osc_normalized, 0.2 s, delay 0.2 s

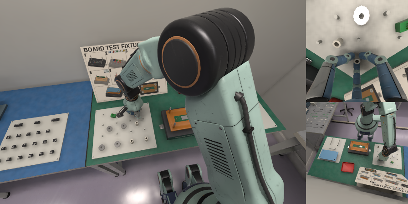R 408 228 23, 0 -1 -100, 96 27 -1, 13, tips 0 -14 146, 13 6 146, -13 7 146. Base. Head -10 56. Camera 50 198 643, 55 -10 -83, -17 -98 0

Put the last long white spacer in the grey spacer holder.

[0.000, 0.000, 0.046, 0.000, 0.001, 0.013, -0.06, 0.000, -0.155, 0.006, 0.132, 0.080, 0.005, -0.137, 0.073, 0.003, 0.000, 0.000, 0.000, 0.000, 0.000]
